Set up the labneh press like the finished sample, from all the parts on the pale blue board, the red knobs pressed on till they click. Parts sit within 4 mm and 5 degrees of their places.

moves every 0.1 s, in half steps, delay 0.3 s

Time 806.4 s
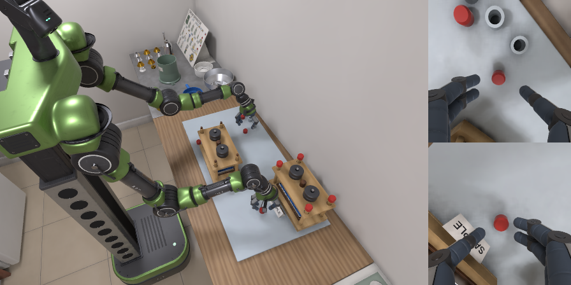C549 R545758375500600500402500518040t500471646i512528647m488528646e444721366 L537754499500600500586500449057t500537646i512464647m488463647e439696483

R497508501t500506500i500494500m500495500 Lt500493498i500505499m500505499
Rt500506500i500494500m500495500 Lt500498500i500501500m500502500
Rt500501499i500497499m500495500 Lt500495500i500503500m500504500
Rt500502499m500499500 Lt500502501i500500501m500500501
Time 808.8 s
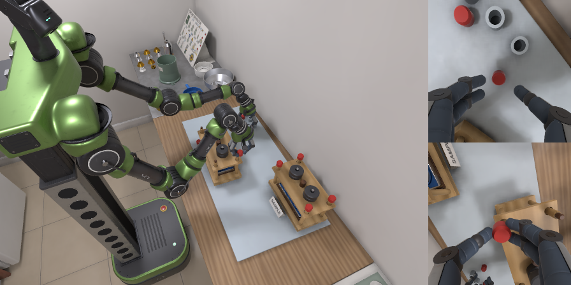C549 R521715419498600499401498487018t500483645i512517647m488518646e449716384 L537754499500600500586500449041t500530646i512472647m488471647e439696483

hold
hold
R498506499
R498512499
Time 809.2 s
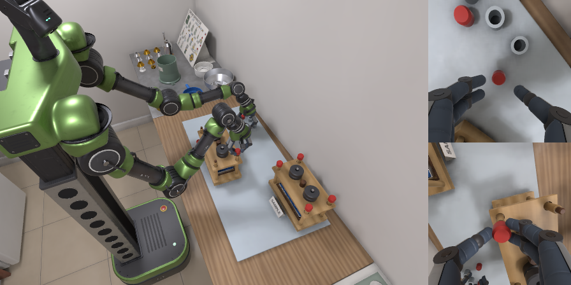C549 R519717423497600499401497484018t500483645i512517647m488518646e448716384 L537754499500600500586500449041t500530646i512472647m488471647e439696483

R498518499
R498522499
R497522501
R497518501
R497510501
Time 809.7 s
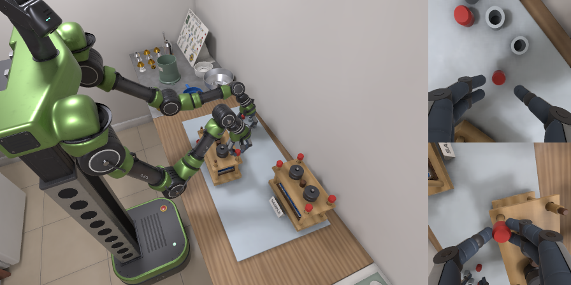C549 R519719423497600499401497484018t500483645i512517647m488518646e447717384 L537754499500600500586500449041t500530646i512472647m488471647e439696483

R498504499
hold
hold
R498500499t500504499i500495499m500496499
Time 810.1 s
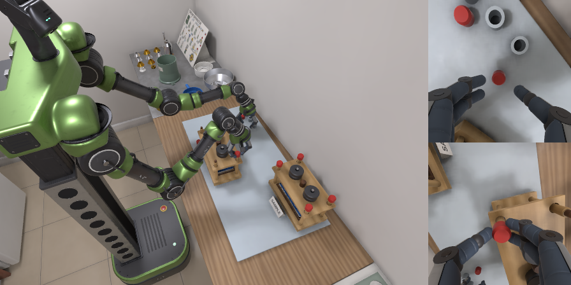C549 R519722423497600499401497484018t500483645i512517647m488518646e446718383 L537754499500600500586500449041t500530646i512472647m488471647e439696483

R498498499t500499500i500500501m500500501
Rt500498500i500502500m500502500
R498496499t500498500i500503500m500503500
R496482499501500498500t500497500i500504500m500504500
R493468500t500492500i500509500m500509500
R481460497501500496500t500491500i500509499m500508500
R466464494502498494500
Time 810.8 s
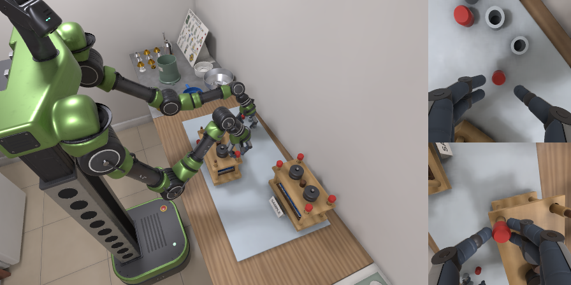C549 R519722423497600499401496484022t500481645i512519647m488520646e446718383 L537754499500600500586500449041t500530646i512472647m488471647e439696483

R457478493t500496500
R457490493
R470498495
R483500496
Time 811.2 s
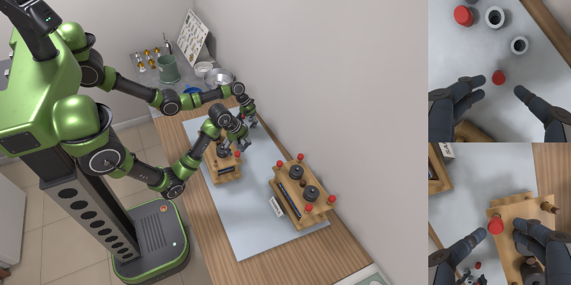C549 R516716423499600500401499483039t500472645i512528646m488528646e446718383 L537754499500600500586500449041t500530646i512472647m488471647e439696483

hold
hold
hold
hold
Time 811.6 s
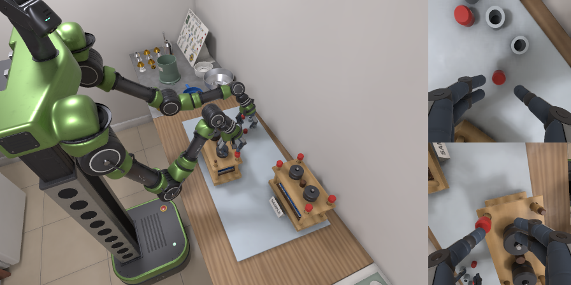C549 R511716422500600501401500483041t500470645i512529646m488529646e443719382 L537754499500600500586500449041t500530646i512472647m488471647e439696483

R497508498
R497516498
R497524498
R497524498
R494530498500502500500
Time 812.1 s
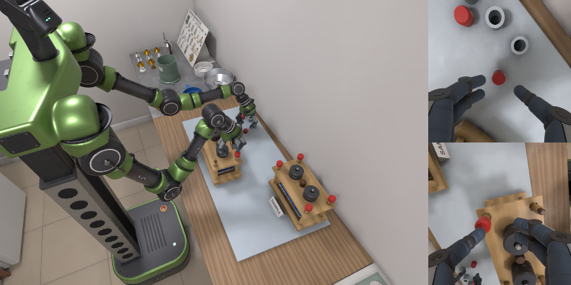C549 R511716422500600500401500483041t500470645i512529646m488529646e443719382 L537754499500600500586500449041t500530646i512472647m488471647e439696483

R495534497
R497534498498500503500t500498502
Rt500497502
Rt500496503
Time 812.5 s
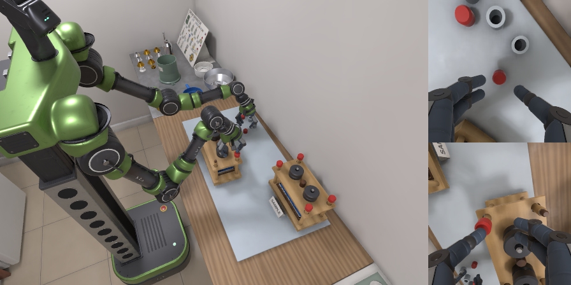C549 R511718422502600501401502483040t500472644i512529646m488529646e441720381 L537753499500600500586500449041t500530646i512472647m488471647e439695483

Rt500495503
Rt500494504
hold
Rt500494504
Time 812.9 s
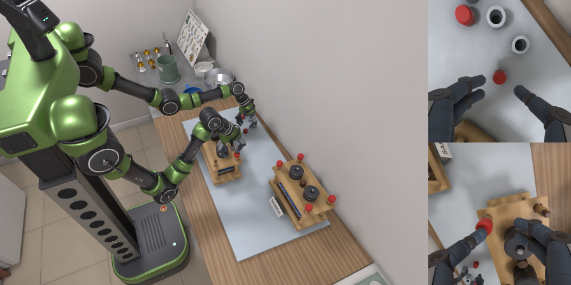C549 R511718422505600501401505483039t500473643i512529646m488529646e439721380 L537753499500600500586500449041t500530646i512472647m488471647e439695483

hold
hold
Rt500497503
R495530497 L501498498
